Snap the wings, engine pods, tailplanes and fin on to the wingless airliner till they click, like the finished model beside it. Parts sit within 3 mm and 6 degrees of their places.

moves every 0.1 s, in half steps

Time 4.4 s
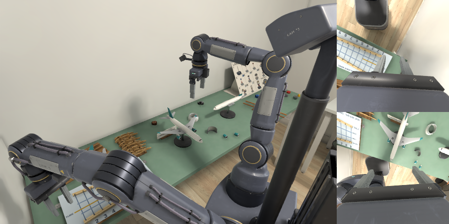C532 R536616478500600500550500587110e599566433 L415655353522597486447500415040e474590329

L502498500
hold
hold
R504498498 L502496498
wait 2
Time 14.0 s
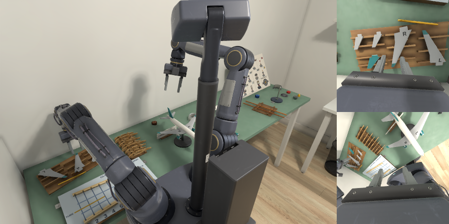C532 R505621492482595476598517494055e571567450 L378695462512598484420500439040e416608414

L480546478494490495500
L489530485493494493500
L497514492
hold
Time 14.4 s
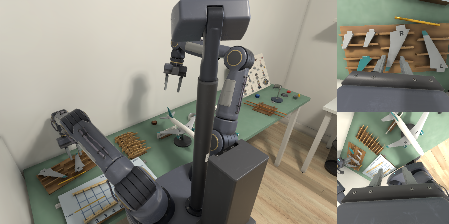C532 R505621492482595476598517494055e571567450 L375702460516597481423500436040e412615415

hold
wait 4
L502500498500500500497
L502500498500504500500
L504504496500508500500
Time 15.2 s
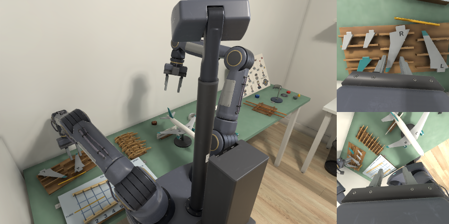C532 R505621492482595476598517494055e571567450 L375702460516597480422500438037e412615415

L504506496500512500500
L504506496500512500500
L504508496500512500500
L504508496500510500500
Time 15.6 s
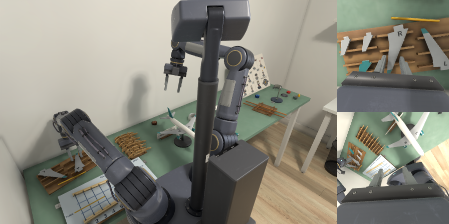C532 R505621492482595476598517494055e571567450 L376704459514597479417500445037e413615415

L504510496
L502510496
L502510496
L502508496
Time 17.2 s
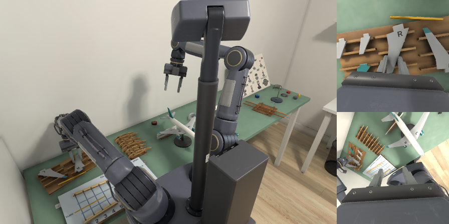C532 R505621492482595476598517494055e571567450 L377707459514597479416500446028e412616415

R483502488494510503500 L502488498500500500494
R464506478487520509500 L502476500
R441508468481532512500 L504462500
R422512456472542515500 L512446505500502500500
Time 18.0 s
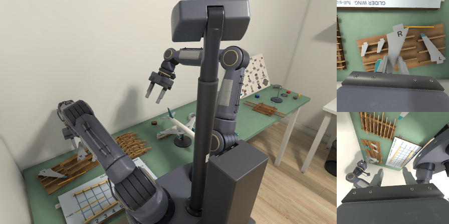C532 R478628478453579461580518442055e567568454 L385687464512597479414500449028e419604414

R422576456479538492500 L582416546502510502500
R435584463487530487500 L586420547504512502500
R447582471491526485500 L590424547504516502500
R460566478495520487500 L592432545504518502500
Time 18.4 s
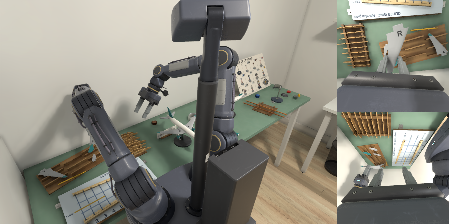C532 R463645470451579462564504424055e557570459 L403671474508598480409499458028e429594416

R474546483497514492500 L596436548504518502500
R485526488498508496500 L594442546504518502500
L581450538502516502500
L563460528502512502500
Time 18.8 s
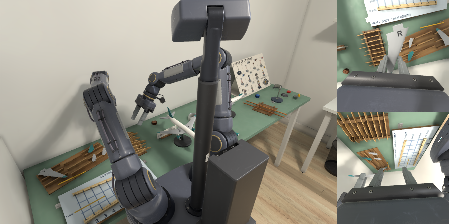C532 R459651468452580464559500419055e553570461 L422658483504598482405498470028e439590419

L544472520502510502500
R500500498 L525484511
hold
hold
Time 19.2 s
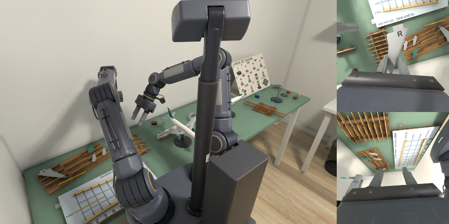C532 R459651468452580464559500419055e553570461 L428655487502598482404497474028e443589420

hold
hold
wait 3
B500498500
B500494500
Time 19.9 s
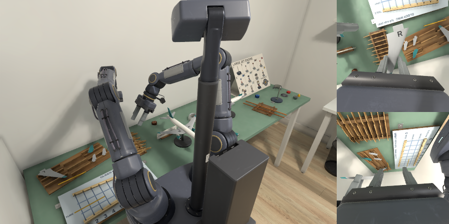C532 R459651468452580464559500419055e553570461 L428655487502598482404497474028e443589420

B500487500
L502498498 B500479500
B501471500
B501464500
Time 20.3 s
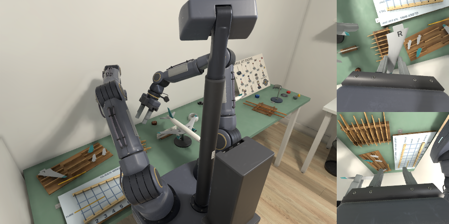C532 R466651473452580465559500419055e559570466 L435655491502598483404497474028e450589425

B501458500
B500452500
B500447500
B501442500
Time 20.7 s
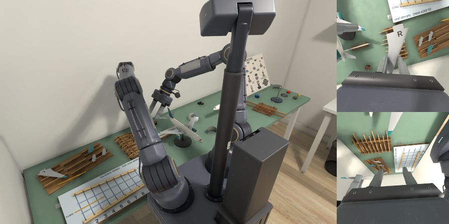C532 R482651484452580464559500419055e576570477 L451655502502598482404497474028e466589436

B501437500
B501435500
B501432500
B501429500
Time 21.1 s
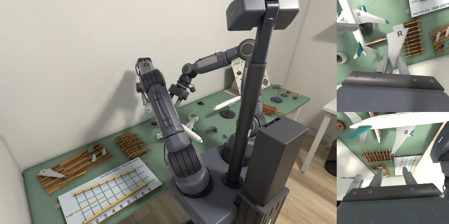C532 R505651501452580464559500419055e598570493 L473655519502598482404497474028e488589452

B501426500
B501427500
B501425500
B501427500
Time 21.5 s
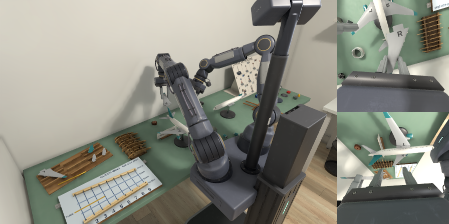C532 R530651519452580464559500419055e624570512 L499655537502598482404497474028e514589471

B501428500
B501429500
B501434500
B501437500
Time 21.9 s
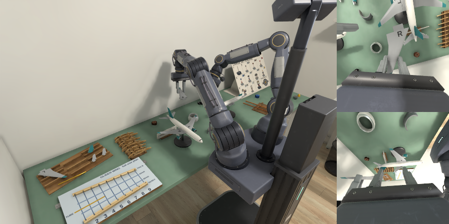C532 R555651536451580464559500419055e648570529 L523655555502598482404497474028e538589488

B501441500
B500446500
B500451500
B501457500
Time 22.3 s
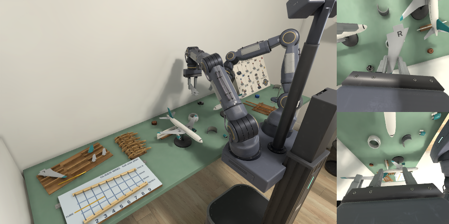C532 R574651550451580464559500419055e667570543 L543655568502598482404497474028e557589502

B501464500
B500470500
B500477500
B500485500
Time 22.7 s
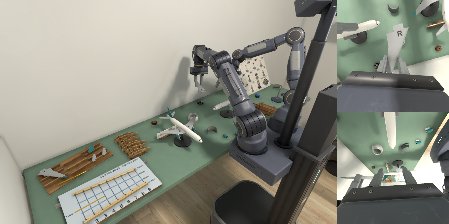C532 R585651558451580464559500419055e678570550 L553655576502598482404497474028e568589509

B500492500
hold
hold
B500499500
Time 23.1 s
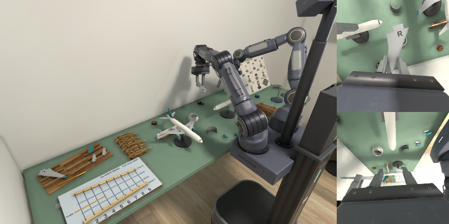C532 R586651559452580464559500419055e679570552 L555655577502598482404497474028e570589510

B500497500
B500495500
B500494500
B500494500
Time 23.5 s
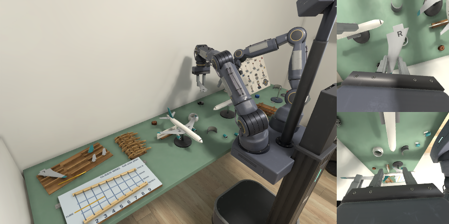C532 R587651560452580464559500419055e681570553 L556655578502598482404497474028e571589512

B501493500
B501492500
B500491500
B500491500
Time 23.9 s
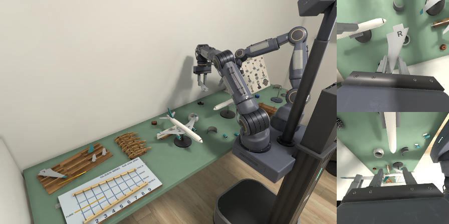C532 R590651562452580464559500419055e683570555 L559655580502598482404497474028e574589514

B500491500
B500490500
B500489500
B500489500
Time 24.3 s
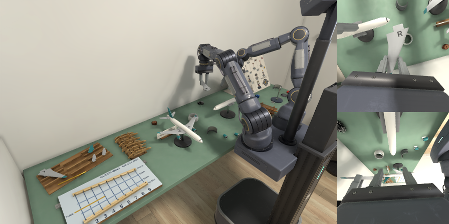C532 R593651564452580464559500419055e687570557 L562655582502598482404497474028e577589516

B500489500
B500489500
B500489500
B500489500
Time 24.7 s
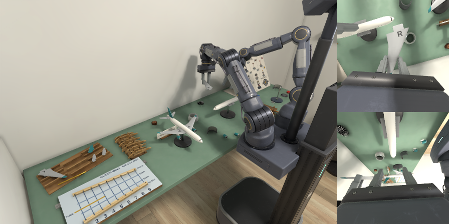C532 R597651567452580464559500419055e691570560 L566655585502598482404497474028e581589519

B500490500
B500490500
B500490500
B501491500
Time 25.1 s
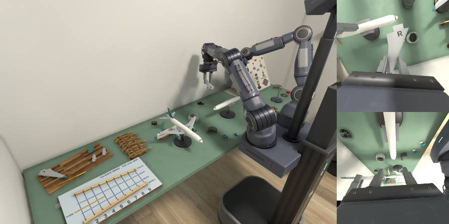C532 R601651569452580464559500419055e694570562 L570655588502598482404497474028e585589521

B501492500
B500492500
B500493500
B500494500
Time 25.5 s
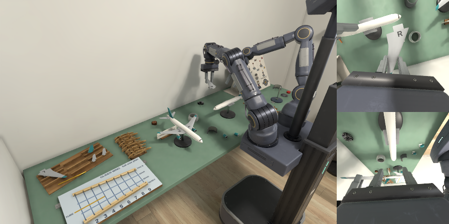C532 R604651571452580464559500419055e697570564 L572655590502598482404497474028e587589523

B500495500
B500496500
B500497500
hold
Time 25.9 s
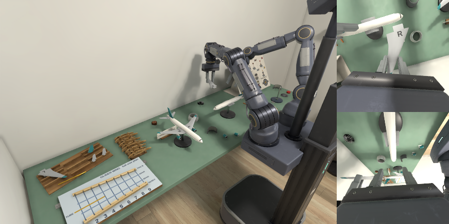C532 R605651572451580464559500419055e698570565 L574655591502598482404497474028e589589524

hold
hold
B500499500
hold
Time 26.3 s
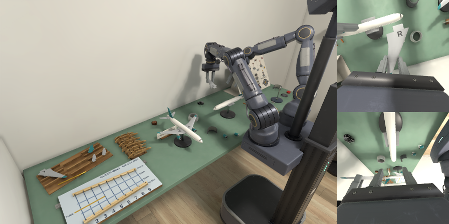C532 R605651572452580464559500419055e699570565 L574655591502598482404497474028e589589524

B500498500
hold
B500498500
B500498500
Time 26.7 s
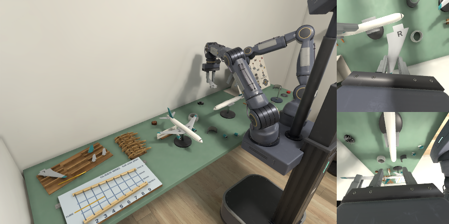C532 R606651573452580464559500419055e699570566 L575655591502598482404497474028e589589525

B500497500
B500497500
B500497500
B500496500
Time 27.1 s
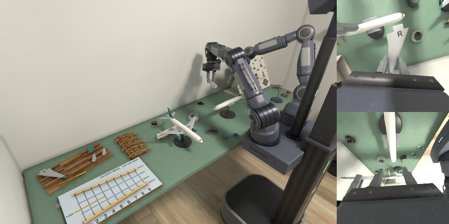C532 R607651574452580464559500419055e700570566 L576655592502598482404497474028e590589525

B500496500
B500496500
B500496500
B500495500
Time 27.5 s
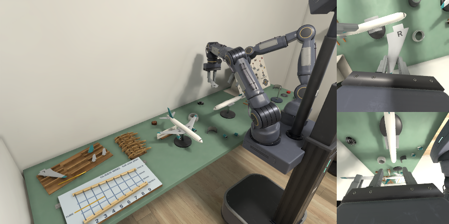C532 R608651575452580464559500419055e702570567 L577655593502598482404497474028e592589526

B500495500
B500495500
B500495500
B500495500
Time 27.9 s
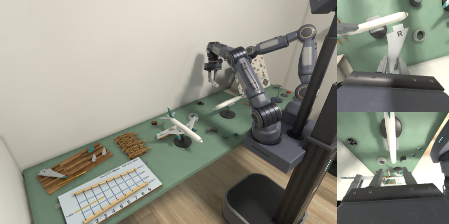C532 R610651576452580464559500419055e703570569 L579655594502598482404497474028e594589528

B500495500
B500494500
B500494500
B500494500
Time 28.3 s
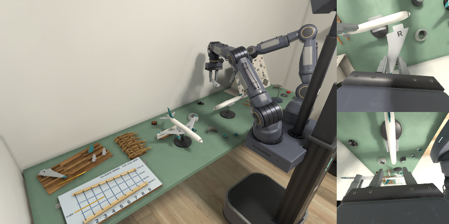C532 R612651577452580464559500419055e705570570 L581655595502598482404497474028e596589529

B500495500
B501495500
B501495500
B500494500
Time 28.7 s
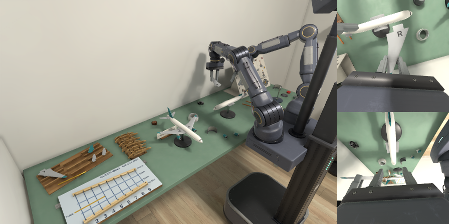C532 R614651579452580464559500419055e707570572 L582655597502598482404497474028e597589531

B500494500
B500495500
B500495500
B500495500
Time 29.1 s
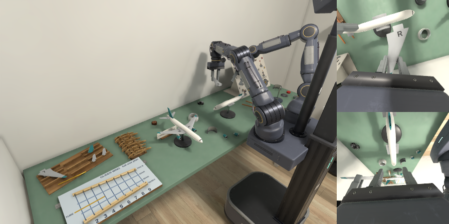C532 R615651580452580464559500419055e709570573 L584655598502598482404497474028e599589532

B500495500
B500496500
B500496500
B500496500
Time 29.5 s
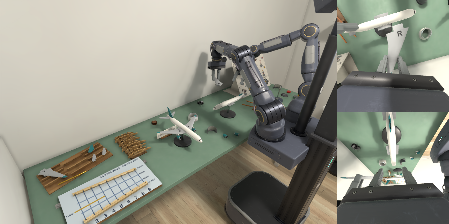C532 R617651581452580464559500419055e711570574 L586655599502598482404497474028e601589533

B500496500
B500496500
B500497500
B500497500
